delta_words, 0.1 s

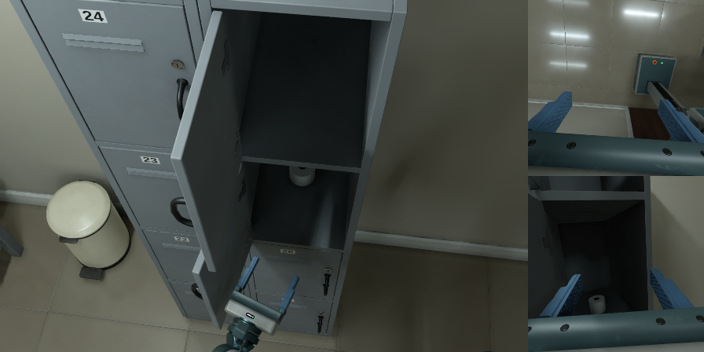R -23 1202 443, 46 -15 88, 89 0 -46, 85. L -41 744 -561, 0 100 0, 14 0 99, 110. Camera 1477, -3 87 49, 100 4 0

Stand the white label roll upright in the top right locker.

R right 19 down 49 away 50 tipnear 5 ccw 3 tipleft 2 open 8 L right 0 tipaway 0
